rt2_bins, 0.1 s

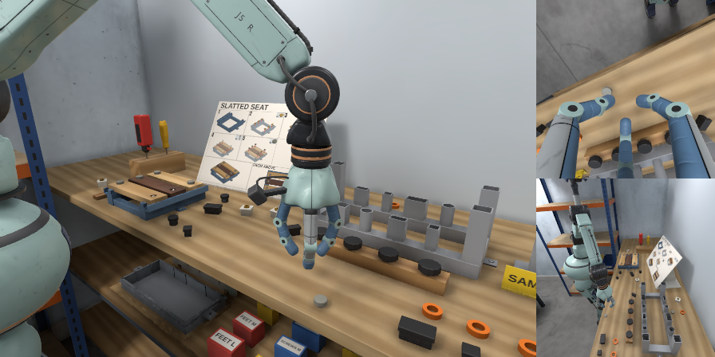R 293 -480 77, 0 1 -100, 82 57 1, 36, tips 0 -26 147, 22 13 147, -22 13 147. Base. Camera -114 -726 354, 74 60 -30, 62 -78 -2

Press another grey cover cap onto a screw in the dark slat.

0 126 122 123 128 128 128 191 128 128 128 128 128 128 128 128 128 128 128 128
